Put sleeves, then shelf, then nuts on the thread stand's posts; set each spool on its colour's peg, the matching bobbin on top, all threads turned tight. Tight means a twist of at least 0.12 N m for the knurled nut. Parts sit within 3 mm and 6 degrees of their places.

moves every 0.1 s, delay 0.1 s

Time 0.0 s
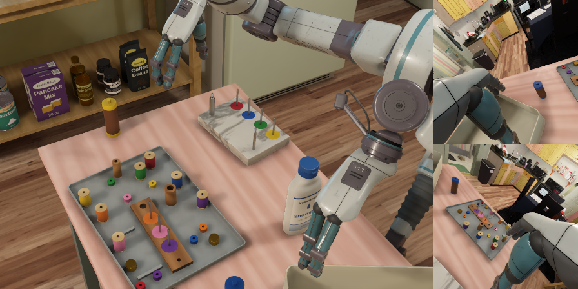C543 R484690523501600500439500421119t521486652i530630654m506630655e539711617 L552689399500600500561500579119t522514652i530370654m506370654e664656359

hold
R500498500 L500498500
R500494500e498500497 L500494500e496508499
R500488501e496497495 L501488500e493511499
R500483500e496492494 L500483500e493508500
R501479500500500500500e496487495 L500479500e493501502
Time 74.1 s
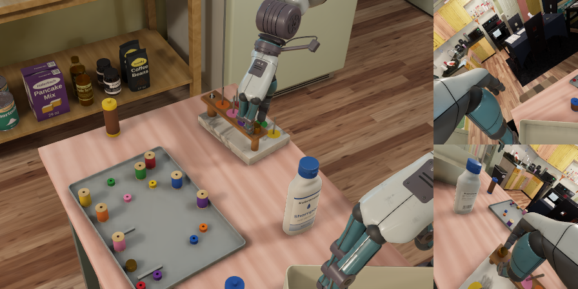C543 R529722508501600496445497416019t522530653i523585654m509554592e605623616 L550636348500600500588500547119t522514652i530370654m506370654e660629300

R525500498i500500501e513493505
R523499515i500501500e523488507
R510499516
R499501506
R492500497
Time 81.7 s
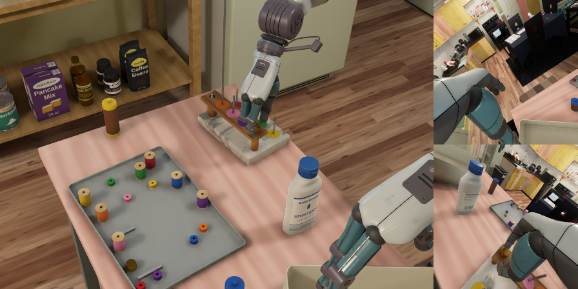C543 R529721509501600496446497416020t522530653i522588655m509554592e606622617 L550636348500600500588500547119t522514652i530370654m506370654e660629300

R494500499i500497499
R497500499i500499500
hold
hold
hold
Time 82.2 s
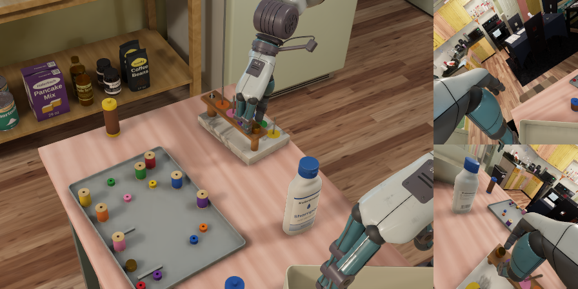C543 R526721510501600497445497416019t522530653i522586655m509554592e604623616 L551636348500600500588500547119t522514652i530370654m506370654e660629300

hold
R500493500
R499485498
R491481488501499500500
R483484476502499499500
R473493464502498499500
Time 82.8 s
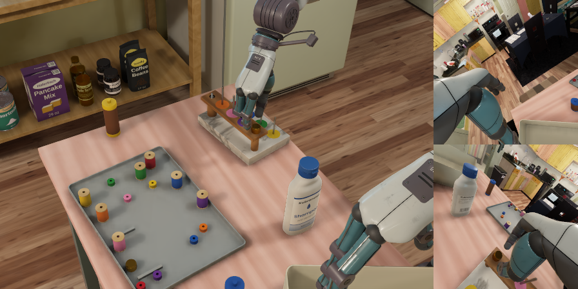C543 R524715507501600497446498416019t522530653i522586655m509554592e601625615 L551636348500600500588500547119t522514652i530370654m506370654e660628300

R468502458502498499500
R466507456503498499500
R467507457504497499500
R468507456503497499500e453530464
R469507456503497499500
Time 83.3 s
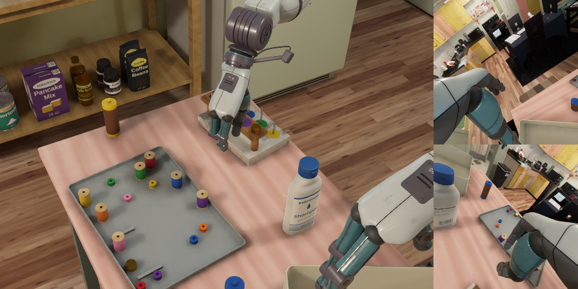C543 R508717485504600502450504413019t522530653i522586655m509554592e577643600 L550636348500600500588500547119t522514652i530370654m506370654e660628300

R468506456503497500500
R468508457504497500500
R467508457504497499500
R467507456503497499500e464517452
R468508456503497499500e467513450
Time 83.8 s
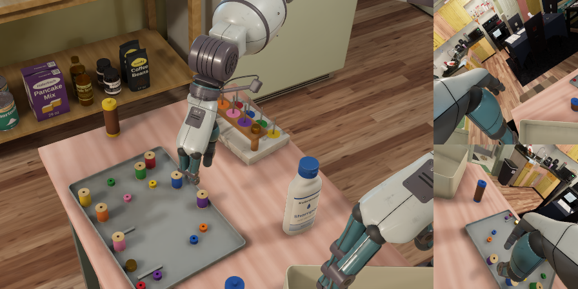C543 R494720464506599508455510411019t522530653i522586655m509554592e560653581 L551636348500600500588500547119t522514652i530370654m506370654e660629300

R468507456503497500500
R468507457503497500500
R469509457503497500500
R468509457503498500500
R468507457503498500500e479504441
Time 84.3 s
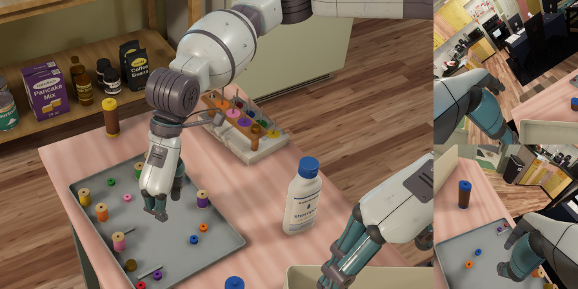C543 R477724441508599514460516410019t522530653i522586655m509554592e544660553 L551637348500600500588500547119t522514652i530370654m506370654e660628300

R469508459503498500500e482501441
R472508462502498500500
R480511474
R490512488501499501500
R496509498
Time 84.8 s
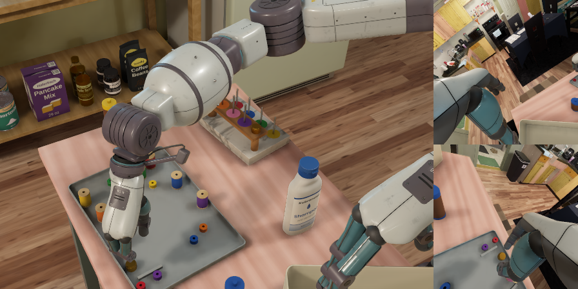C543 R463728421509598519464521409019t522530653i522586655m509554592e536662524 L550637348500600500588500547119t522514652i530370654m506370654e660628300

hold
hold
hold
R500507500
R500514501
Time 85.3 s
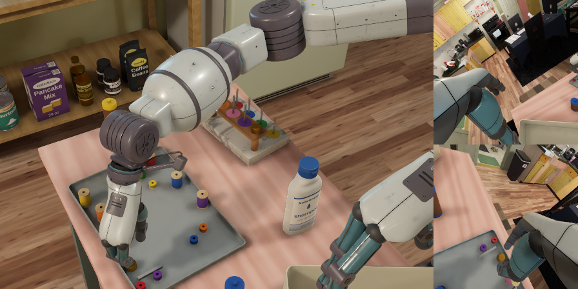C543 R462730421508598519464521409019t522530653i522586655m509554592e536663522 L551636349500600500588500547119t522514652i530370654m506370654e660628300

R500518501
R500518501
R500514500
R500509500
R500503502
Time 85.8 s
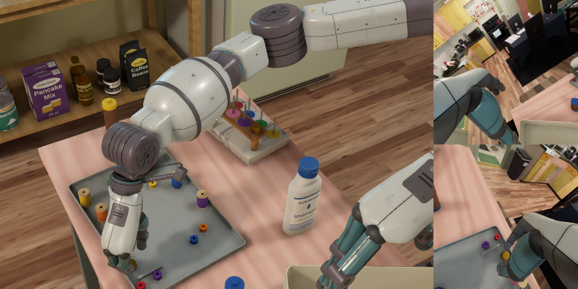C543 R462738421508598519464521409019t522530653i522586655m509554592e537666521 L550636348500600500588500547119t522514652i530370654m506370654e660629300

R500502505500500501500
R500501506
R500500507
R499500507
R499500507
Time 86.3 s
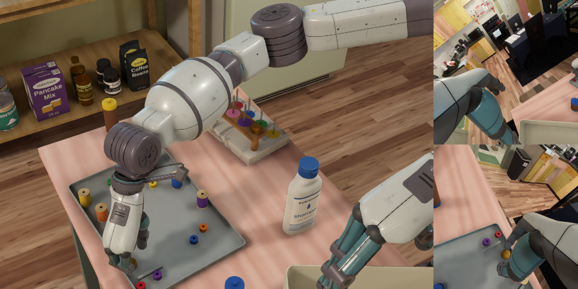C543 R462739423507598519464520409019t522530653i522586655m509554592e538667524 L551636348500600500588500547119t522514652i530370654m506370654e660628300

R500500507
R500500507
R500500506
R499500506e500496506
R499500507
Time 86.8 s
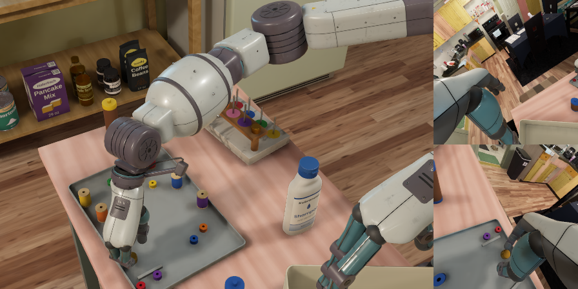C543 R462739426507598519464520409019t522530653i522586655m509554592e538667526 L551636348500600500588500547119t522514652i530370654m506370654e660628300

R499500507
R500500507
R500500507
R500500507
R500500506
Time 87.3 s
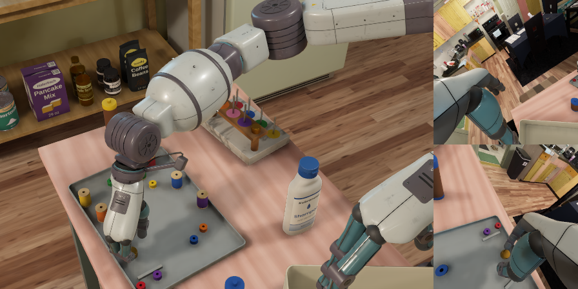C543 R461739430507598519464520409019t522530653i522586655m509554592e538666529 L551636348500600500588500547119t522514652i530370654m506370654e660629300

hold
hold
hold
R500495500
R500491500499500500500
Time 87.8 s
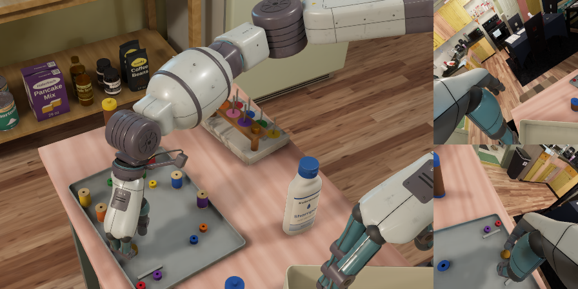C543 R461739431507598519464521409019t522530653i522586655m509554592e538666530 L551636348500600500588500547119t522514652i530370654m506370654e660629300

R499489501494500502500
R499491502490500504500
R499492502487500506500
R498492501487500506500
R496493500491500503500
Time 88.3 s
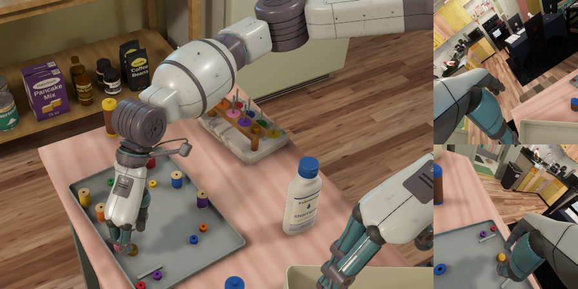C543 R460734431500600503463503407019t522530653i522586655m509554592e542668540 L551636348500600500588500547119t522514652i530370654m506370654e660629300

R494493498
R496496496
hold
R500500500
hold
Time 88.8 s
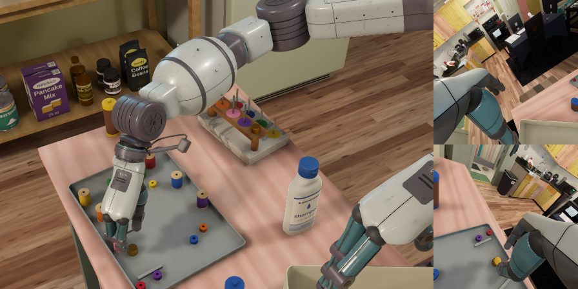C543 R459732430500600499463499407019t522530653i522586655m509554592e542668540 L550637348500600500588500547119t522514652i530370654m506370654e660629300

hold
hold
R500507500
R500515500
R500523500
